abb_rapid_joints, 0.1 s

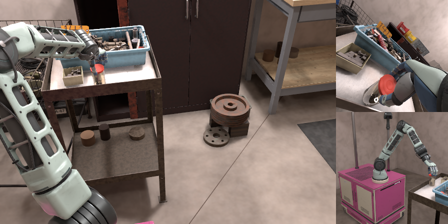R joints -47 30 -66 107 67 20 -48, 936 -123 96, 17 -8 -98, 96 -22 18, 49, tips 13 6 104, 18 68 105, 4 68 105, -10 61 102, -23 63 91. Camera -256 -209 750, 78 -13 -61, -18 -98 -2
MoveAbsJ [-46.7,30.2,-66.2,107.4,67.1,20.5,-48.3], vmax, fine, tool0;
g_MoveTo 49.1;
Set_thumb [12.8,5.9,104.2];
Set_index [17.6,67.5,105.1];
Set_middle [3.8,67.6,105.2];
Set_ring [-10.4,61.1,102.3];
Set_little [-23.1,63.3,91.4];

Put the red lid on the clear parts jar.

MoveAbsJ [-46.8,32.9,-68.7,105.1,64.2,26.0,-44.4], vmax, fine, tool0;
g_MoveTo 33.9;
Set_thumb [12.7,16.4,104.2];
Set_index [17.7,61.4,104.5];
Set_middle [3.3,63.0,104.5];
Set_ring [-10.4,60.9,102.3];
Set_little [-23.1,63.2,91.4];
